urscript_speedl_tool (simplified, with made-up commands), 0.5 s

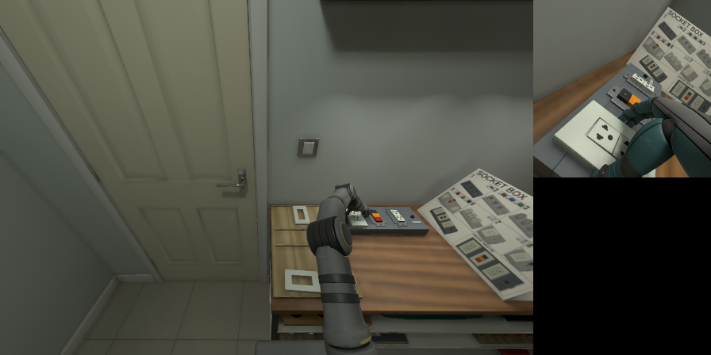R 415 616 587, 2 97 22, 100 -2 -2, 66, tips 13 -1 105, 20 78 106, 5 78 106. Base. Camera 677, 0 57 82, 100 0 0

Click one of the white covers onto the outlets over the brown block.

speedl(in_tool([0.007, 0.001, -0.027, 0.01, 0.00, -0.05]), a=5)
rq_move(21)
set_thumb([0.001, -0.009, 0.000])
set_index([0.000, 0.010, -0.001])
set_middle([0.000, 0.010, -0.001])
set_base([0.000, 0.000, 0.000])
